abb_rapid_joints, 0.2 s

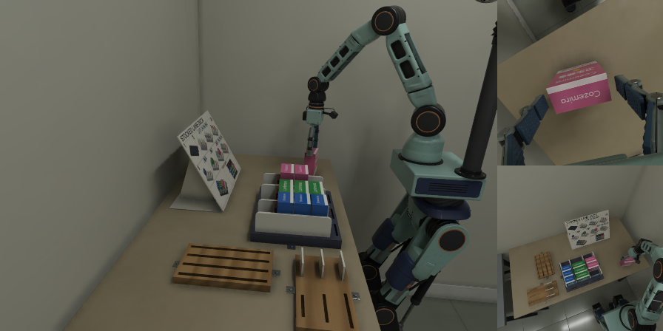R joints 20 24 -14 115 9 41 -27, 399 -224 96, 1 0 -100, 22 98 1, 110. Torso joints 393. Base. Camera 514 1277 570, 10 -93 -35, -99 -11 2
MoveAbsJ [19.8,24.2,-13.9,115.4,9.3,41.1,-26.9], vmax, fine, tool0;
g_MoveTo 109.8;
Set_torso [392.9];
Set_base [0.0,0.0,0.0];

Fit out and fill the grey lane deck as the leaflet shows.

MoveAbsJ [19.8,24.4,-13.8,115.7,9.4,40.5,-27.0], vmax, fine, tool0;
Set_base [0.1,-0.1,0.0];
